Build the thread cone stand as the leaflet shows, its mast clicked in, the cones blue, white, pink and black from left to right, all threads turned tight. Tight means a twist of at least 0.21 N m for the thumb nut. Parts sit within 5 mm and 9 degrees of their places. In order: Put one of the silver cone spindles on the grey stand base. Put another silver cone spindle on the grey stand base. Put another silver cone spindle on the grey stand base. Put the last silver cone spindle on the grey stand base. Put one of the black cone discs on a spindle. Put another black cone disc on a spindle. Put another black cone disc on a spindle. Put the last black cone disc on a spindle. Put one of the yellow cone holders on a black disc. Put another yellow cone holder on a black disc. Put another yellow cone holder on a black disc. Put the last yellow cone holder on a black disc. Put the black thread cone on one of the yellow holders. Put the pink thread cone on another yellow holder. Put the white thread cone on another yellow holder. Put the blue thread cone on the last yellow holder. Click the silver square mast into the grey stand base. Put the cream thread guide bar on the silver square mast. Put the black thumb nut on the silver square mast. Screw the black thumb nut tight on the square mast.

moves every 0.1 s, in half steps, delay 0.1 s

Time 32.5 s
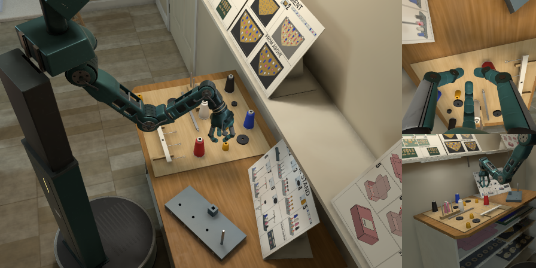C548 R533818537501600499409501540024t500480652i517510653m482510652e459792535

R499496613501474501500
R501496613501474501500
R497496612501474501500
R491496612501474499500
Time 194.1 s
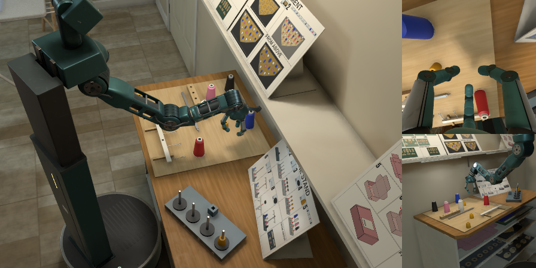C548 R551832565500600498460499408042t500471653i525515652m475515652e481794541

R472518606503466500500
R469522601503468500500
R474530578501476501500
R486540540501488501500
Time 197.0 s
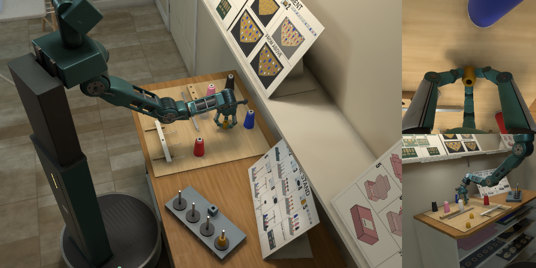C548 R544850586500600500482500402023t500480652i517510651m483510651e478796551

R500422500
R500420500
R500430500
R500444500
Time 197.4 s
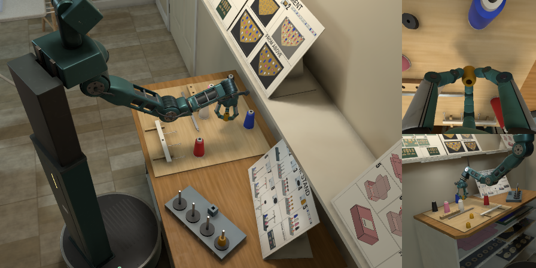C548 R544835586500600500482500402023t500480652i517510651m483510651e480794551

R500464500
hold
hold
hold
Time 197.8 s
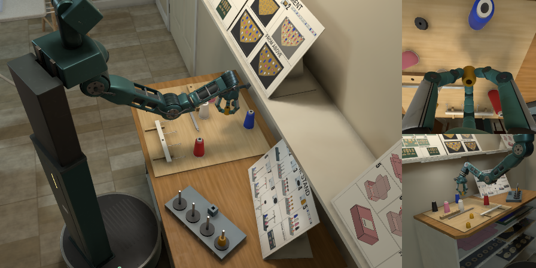C548 R544827586500600500482500402023t500480652i517510651m483510651e481792552

R505498480500506500500
R514496457499514501500
R522494426499522501500
R527492406497528500500
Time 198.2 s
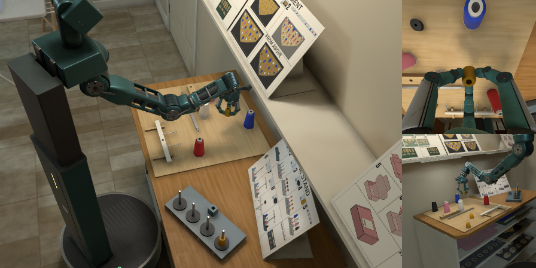C548 R546827581499600499476499403023t500480652i517510651m483510651e482792548

R527490392497534500500
R524490389497536500500
R520490388500536500500
R516490387500536500500
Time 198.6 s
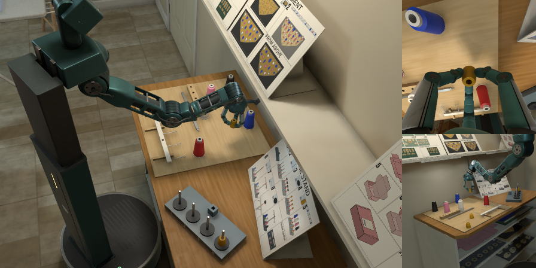C548 R551825561499600498456498410023t500480652i517510651m483510651e483792540

R510490384497536500500
R506490383497536500500
R500490385499536501500
R496490387500536500500
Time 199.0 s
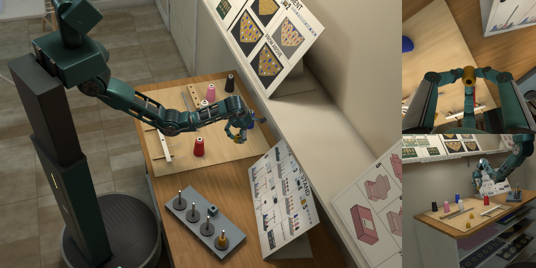C548 R553822534498600498432498427023t500480652i517510651m483510651e483793525

R490490387499536499500
R484490384499538499500
R480488386499538501500
R476488387500536500500
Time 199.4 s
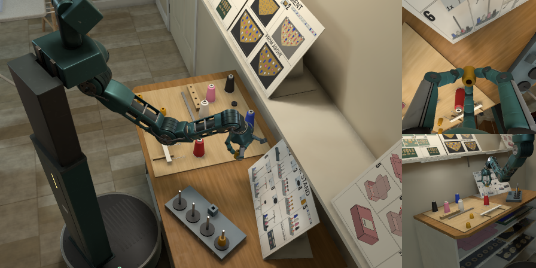C548 R551821513498600499417498445023t500480652i517510651m483510651e481794517

R470488387499536499500
R465490390499538499500
R460488392500538500500
R458490394500538500500
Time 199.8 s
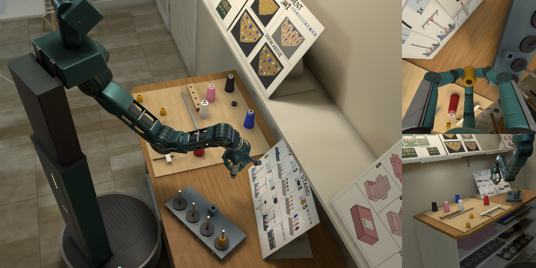C548 R545818487499600499404498473023t500480652i517510651m483510651e476794504

R453488396500538497500
R446488397500538497500
R442488399500538497500
R438490403499538499500
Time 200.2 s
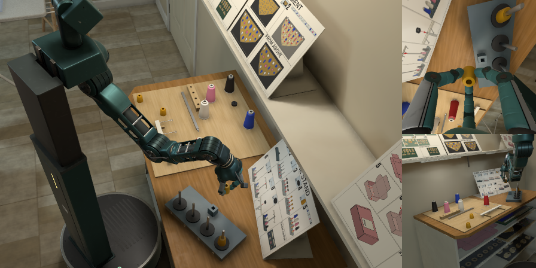C548 R534816465500600500400500500023t500480652i517510651m483510651e470794494

R437492407499536499500
R442500419501534499500
R461520448501522499500
R483536478
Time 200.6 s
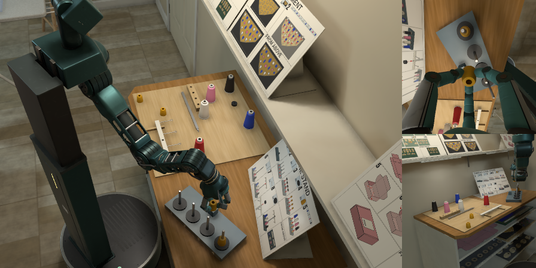C548 R522815447502600501403502525023t500480652i517510651m483510651e463795487

R497530497499502501500
hold
hold
hold
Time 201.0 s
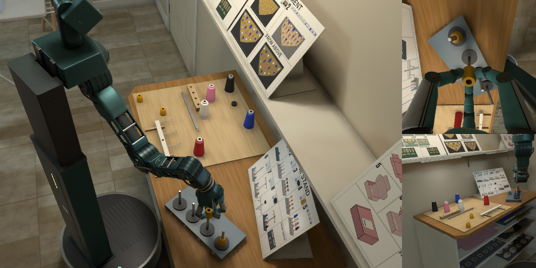C548 R521820446501600501404501527023t500480652i517510651m483510651e462797488

R499510499499500499500
R500522500
R500528500499500499500
R500530500
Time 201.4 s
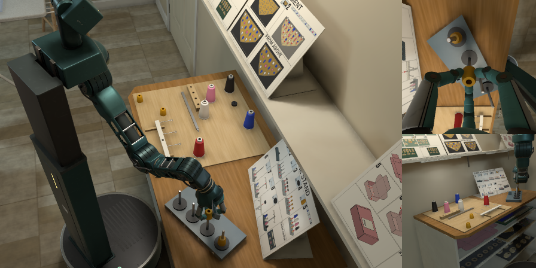C548 R521822445502600500404502527023t500480652i517510651m483510651e462798489

R500546500
R500564500
R499574501
R499574501
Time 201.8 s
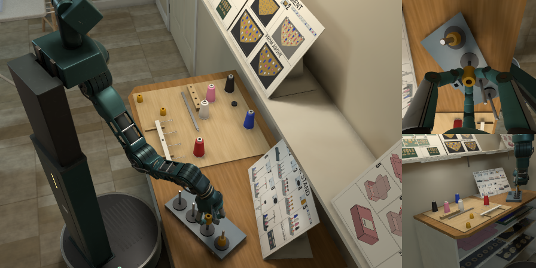C548 R521831445502600500404502527023t500480652i517510651m483510651e459802491

R500558500
R500538500
R500518500
hold
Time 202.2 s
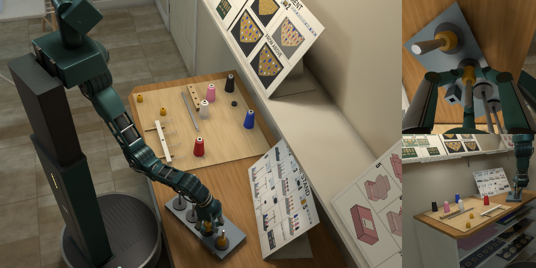C548 R521844445502600500404502527023t500480652i517510651m483510651e456805494

R500500500
hold
Rt500509496i489493495m511494495
Rt500503499i496498499m504498499
Rt500499500i501500500m499500500
Rt500499500
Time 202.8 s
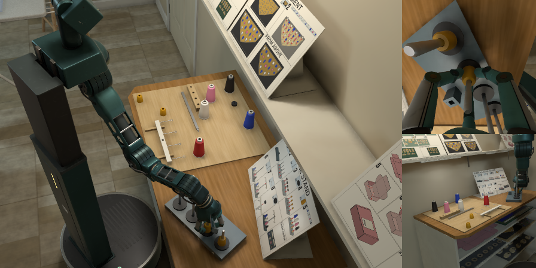C548 R521845445502600500404502527024t500480652i518510652m483510652e456805494

Rt500499500i501501500m499501500
Rt500498500i502501500m498501500
Rt500495500i505503500m495503500
Rt500495500i505503500m495503500
Rt500496500i503502500
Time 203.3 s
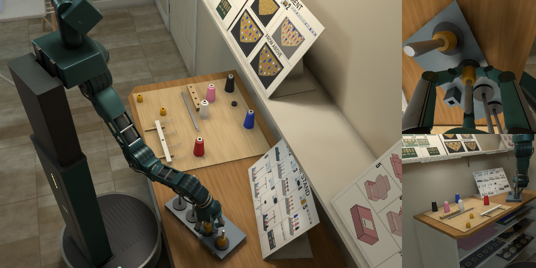C548 R521845445502600500404502527033t500475652i522513652m479512652e456805494

Rm498501500
R500496500m499501500
R500480500
R500458500
R500432500
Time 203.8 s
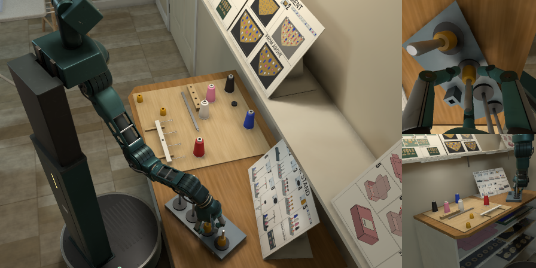C548 R521843445502600500404502527039t500472652i524514652m476514652e457805493

R497414503t500499500i501501500m499501500
R493408516500496500500
R486418528501494501500t500499500
R483440537503494503500
